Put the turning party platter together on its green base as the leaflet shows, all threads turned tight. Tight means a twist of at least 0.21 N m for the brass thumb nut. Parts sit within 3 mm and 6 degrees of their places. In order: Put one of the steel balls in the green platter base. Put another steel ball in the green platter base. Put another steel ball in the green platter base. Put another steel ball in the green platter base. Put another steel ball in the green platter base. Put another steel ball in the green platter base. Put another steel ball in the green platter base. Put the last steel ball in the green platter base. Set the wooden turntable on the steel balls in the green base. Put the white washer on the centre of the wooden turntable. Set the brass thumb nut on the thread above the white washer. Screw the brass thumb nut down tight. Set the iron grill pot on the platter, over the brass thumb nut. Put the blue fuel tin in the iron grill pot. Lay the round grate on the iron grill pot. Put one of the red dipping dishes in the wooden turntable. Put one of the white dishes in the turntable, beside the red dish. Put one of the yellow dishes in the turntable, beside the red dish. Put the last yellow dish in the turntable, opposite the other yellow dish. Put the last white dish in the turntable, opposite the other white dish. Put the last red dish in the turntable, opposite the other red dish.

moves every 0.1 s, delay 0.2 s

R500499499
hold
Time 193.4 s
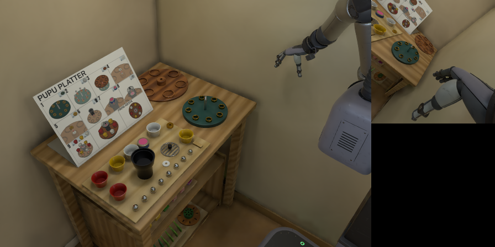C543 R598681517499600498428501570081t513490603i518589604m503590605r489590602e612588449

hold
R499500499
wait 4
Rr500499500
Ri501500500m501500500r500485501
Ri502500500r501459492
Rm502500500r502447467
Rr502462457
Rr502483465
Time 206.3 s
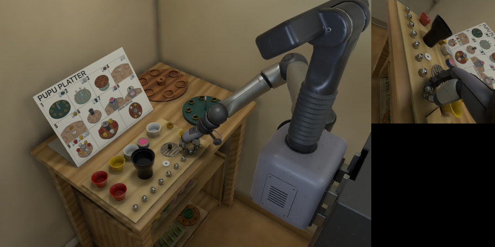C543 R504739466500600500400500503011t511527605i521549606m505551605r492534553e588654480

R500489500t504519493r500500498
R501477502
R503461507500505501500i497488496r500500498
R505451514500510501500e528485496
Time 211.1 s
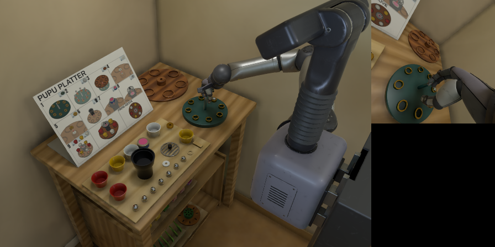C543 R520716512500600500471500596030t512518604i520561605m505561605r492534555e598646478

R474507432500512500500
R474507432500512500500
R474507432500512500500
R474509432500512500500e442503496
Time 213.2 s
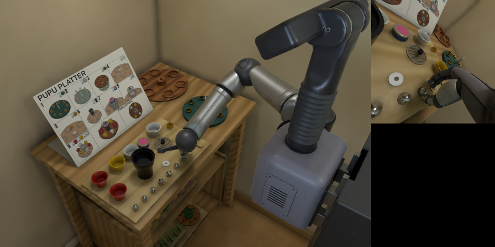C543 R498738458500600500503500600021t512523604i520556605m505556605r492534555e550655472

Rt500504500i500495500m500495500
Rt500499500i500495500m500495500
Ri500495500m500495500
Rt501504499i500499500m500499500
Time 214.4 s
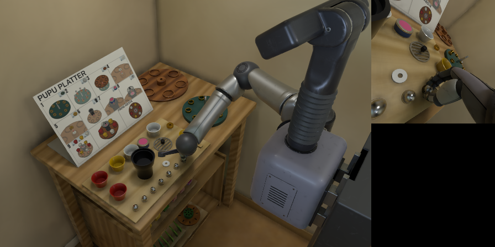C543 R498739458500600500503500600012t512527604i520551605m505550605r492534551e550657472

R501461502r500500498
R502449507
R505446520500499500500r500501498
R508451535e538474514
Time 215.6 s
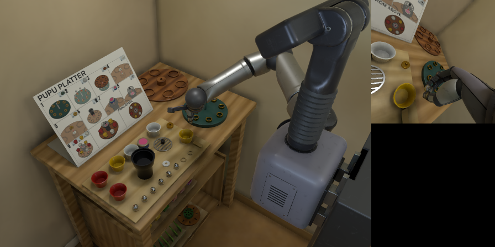C543 R507718493500600499499501600012t513526604i520552605m505550604r492536547e576644479

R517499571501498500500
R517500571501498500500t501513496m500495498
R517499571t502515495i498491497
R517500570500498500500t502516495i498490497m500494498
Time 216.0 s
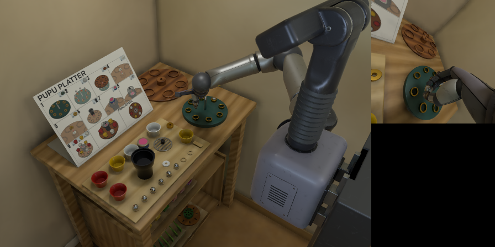C543 R513718518500600500497500600012t512527604i520552605m505550604r492536546e582646480

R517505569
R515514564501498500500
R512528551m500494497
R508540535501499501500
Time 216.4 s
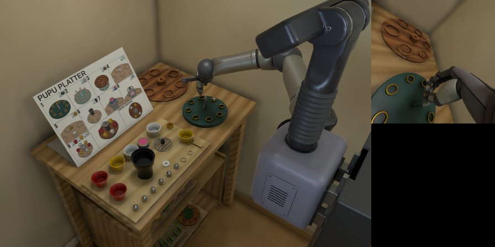C543 R518721540501600499495501600011t512527604i520552606m505550605r492536546e580648480

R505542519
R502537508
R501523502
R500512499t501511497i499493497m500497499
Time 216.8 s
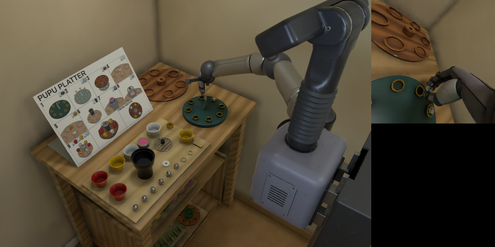C543 R519732547500600499495501600011t512527604i520552606m505549605r492536546e574655479

hold
hold
hold
hold
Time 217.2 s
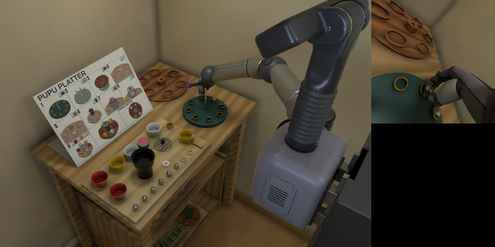C543 R519735547500600500495500600012t512526604i520552605m505550605r492536546e572657479

Rt501508498i499494499m500497499
R499500498t500503500i500498500m500499500
Rt500499500i500501500m500501500
Rt500498500i500502500m500502500
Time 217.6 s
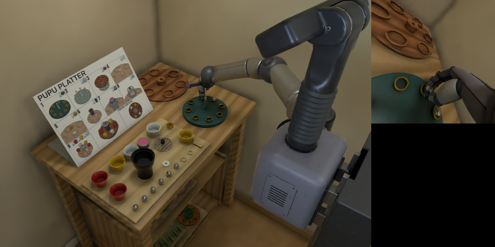C543 R519735547500600500495500600013t512526605i520552605m505550605r492536546e572657479

Rt500497500i500504500m500504500
R500498499t500496499i500504499m500505500
R500494499t500494500i500506500m500511501r500499504
R500487499m500511501r500497505
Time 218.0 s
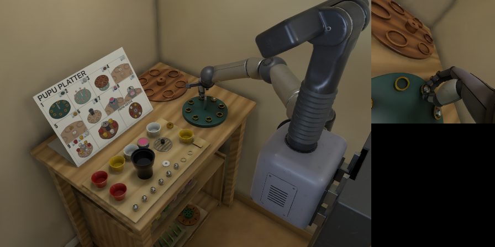C543 R519735546500600500495500600019t512523605i520555605m505552605r492536546e572657479

R499474497t501497500m500506500r500498506e512490502
R498461493m500501500r500499505
R495452480r500500504
R491450466500501500500
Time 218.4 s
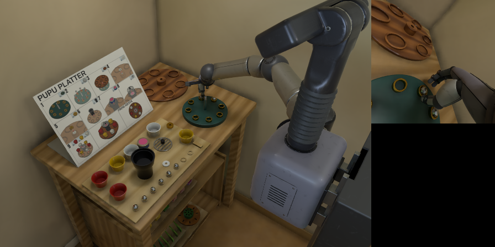C543 R519730546500600500495500600030t512518604i520560605m505562605r492534553e575654480

R487461450
R484476439500502500500
R482492432
R481502429500502499500
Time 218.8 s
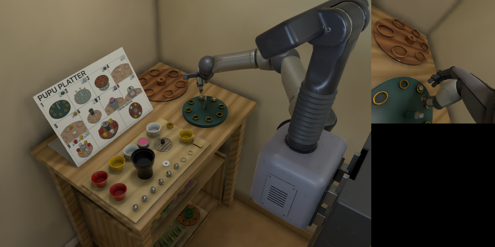C543 R515717531499600500496500600030t513518604i520560605m505561605r492534555e581647480

R481508428
R481510427500502500500e484500499
R481512427500502500500e480503499
R481512427500502500500e474504498
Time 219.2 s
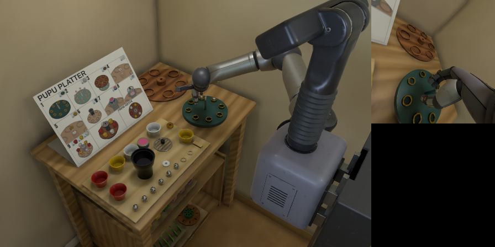C543 R509719512500600500498500600030t513518604i520560605m505561605r492534555e580645480

R481512427500502500500e470504497
R481512427e465506495
R480512428500502500500
R480512428
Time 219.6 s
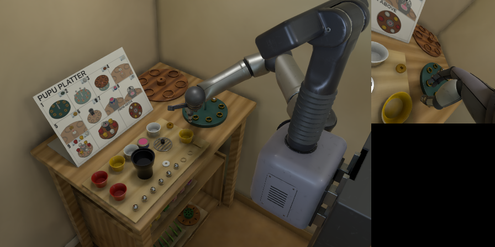C543 R502723487500600500500500600030t513518604i520560605m505561605r492534555e571646479

R480513428500502500500
R481513428
R482514430499502500500
R484515436
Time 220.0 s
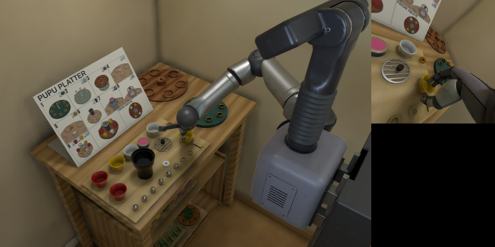C543 R496727465500600500502500600030t513518604i520560605m505561605r492534555e556649475

R487516449e465518480
R491516464
R495512479
R498507490500500500500
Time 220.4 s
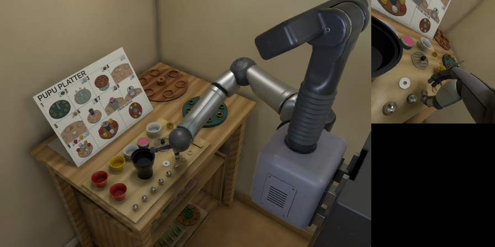C543 R492732450500600500503500600030t513518604i520560605m505561605r492534555e544653469

hold
hold
hold
R500508499t500504500i500495500m500496500
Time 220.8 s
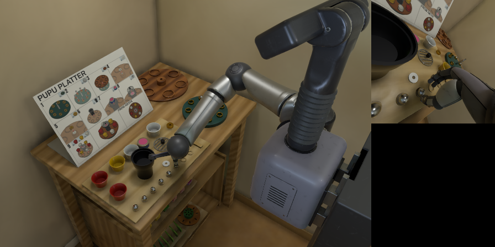C543 R492733449500600500503500600030t513518604i520560605m505561605r492534555e543655468

R500516499t500505500m500495500
R500519499i500494500m500495500
R500516499t500504500i500494500m500495500
R501510499t500504500i500494500m500495500
Ri500494500m500495500
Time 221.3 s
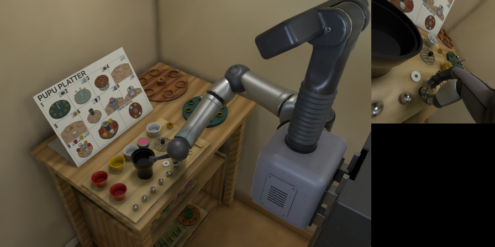C543 R492738449500600500503500600020t513523604i520554606m505556605r492534555e542658467

Rt500499500i500497500m500495500
Ri499499500m500495500
Ri499500499m500495500
R500500499t500502499i499497499m500499499
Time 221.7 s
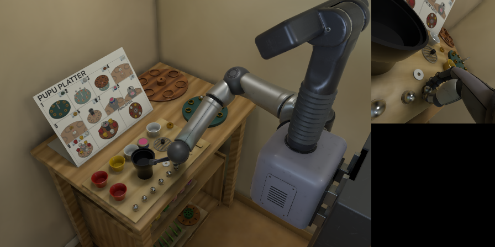C543 R492740449500600500503500600015t513523605i521551606m505550606r492534555e541658467

Rt500509498i499494498m500497498
Rt501515496i499491498m500494497r500500498
Rt501518495i498490497m500492496
Rt502517495r500500497
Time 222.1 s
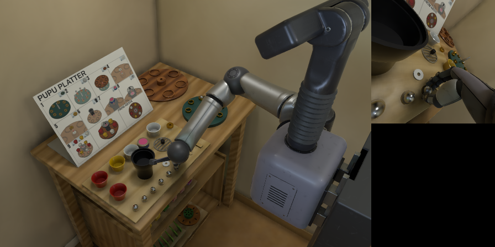C543 R492740449500600500503500600013t513524604i520550606m505549605r492534555e541658467

R500498499i498489496m500491496
R500490500t502514496i498490496m500492496r500500498
R502480503t502516495i498489496m499491495r500500498
R508470514500501500500t502514496i498490497m499492496r500500498
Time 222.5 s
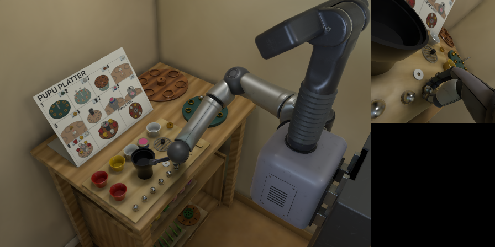C543 R492739449500600500503500600012t512525604i520550606m505549606r492534552e542658467

R517467527500503500500r500500498
R526472542500504500500t503515495m500494497r500500498e542480524
R532479552500505500500i498490496r500501498e549485524
R535488558500506500500t503516495e554489523
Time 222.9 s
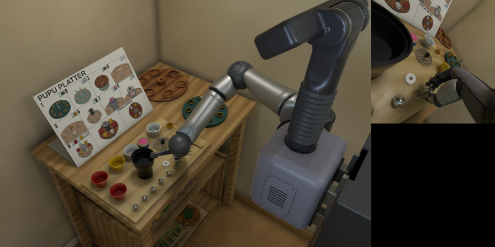C543 R494731454500600500505500600011t512525604i521549606m505548605r492534550e549652471

R536493560500506500500m500493497r500501499e555493519
R536496561501506500500r500501499
R537498561501506500500
R537497561501506500500
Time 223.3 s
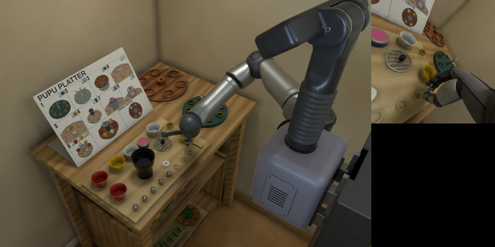C543 R505727472500600499510501599011t512525604i521549606m505548605r492535548e565649478

R537498561500506500500
R537498561500506500500
R536498562500506500500
R536498562501506500500
